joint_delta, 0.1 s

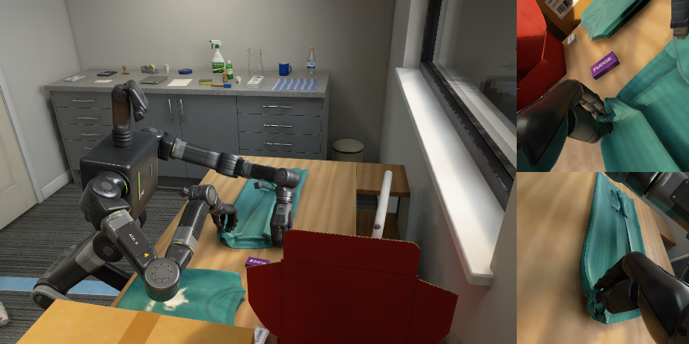R joints 65 37 -61 129 -118 76 -163, 376 -28 50, 0 0 -100, 44 90 0, 0, tips 12 40 123, 21 50 126, 3 49 126, -12 47 122, -28 49 109. L joints 78 5 -59 54 87 -79 -58, 576 -47 19, 0 0 -100, 14 99 0, 10, tips 15 -32 125, 21 -56 127, 4 -57 125, -12 -53 122, -28 -59 110. Torso joints 191. Base. Camera 661 -1213 879, -11 89 -45, 99 10 -4

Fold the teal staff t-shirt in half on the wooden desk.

Rt508536480i497475487m503487493r500501500l500501500 L499501500496499499495490t500493500i500508499m500505500r500506500l501506500 B500500500
